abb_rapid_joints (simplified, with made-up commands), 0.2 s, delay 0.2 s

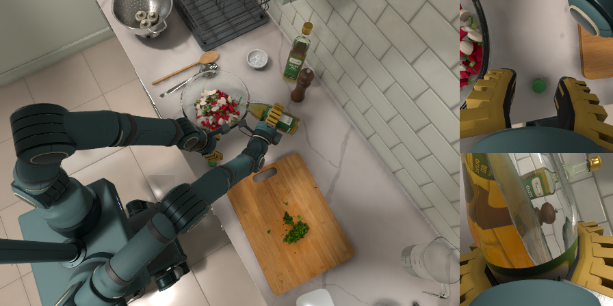R joints -23 73 -17 70 152 48 -63, 794 124 130, 79 62 -1, 12 -14 98, 61. L joints -50 37 -47 118 24 15 151, 555 93 140, 41 -7 -91, -29 -95 -6, 42. Torso joints 153. Camera 442 -224 1087, 15 28 -95, 89 -45 1
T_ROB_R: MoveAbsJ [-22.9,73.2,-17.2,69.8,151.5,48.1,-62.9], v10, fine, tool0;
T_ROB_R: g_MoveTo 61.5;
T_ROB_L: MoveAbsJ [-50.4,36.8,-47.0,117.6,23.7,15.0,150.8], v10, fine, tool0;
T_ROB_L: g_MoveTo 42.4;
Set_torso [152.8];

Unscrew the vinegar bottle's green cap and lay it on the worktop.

T_ROB_R: MoveAbsJ [-23.0,73.0,-17.2,70.0,151.5,48.0,-62.9], v20, fine, tool0;
T_ROB_R: g_MoveTo 51.9;
T_ROB_L: MoveAbsJ [-50.6,36.8,-47.1,117.7,23.7,14.9,150.8], v10, fine, tool0;
T_ROB_L: g_MoveTo 40.9;
